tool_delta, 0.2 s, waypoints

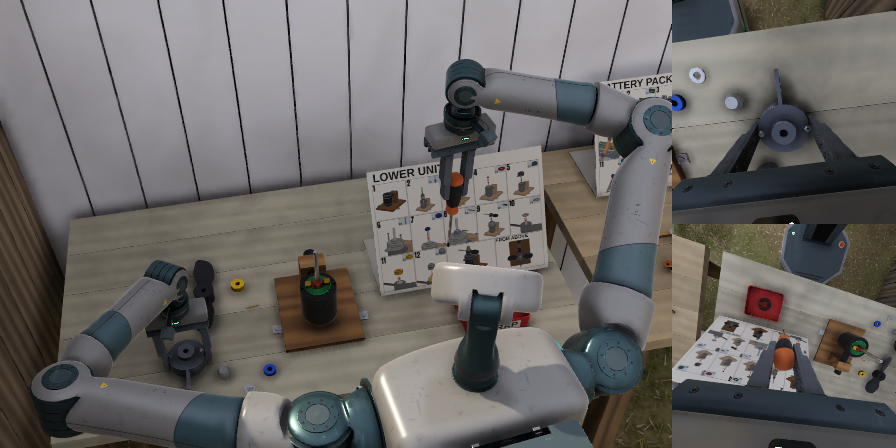R 206 1086 1195, -1 100 0, -95 -1 -31, 29. L -376 1428 1042, 0 100 0, -98 0 -20, 82. Camera 2287, -2 70 71, 100 3 0

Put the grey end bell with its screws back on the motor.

R500500500500500500472 L500500500500500500490
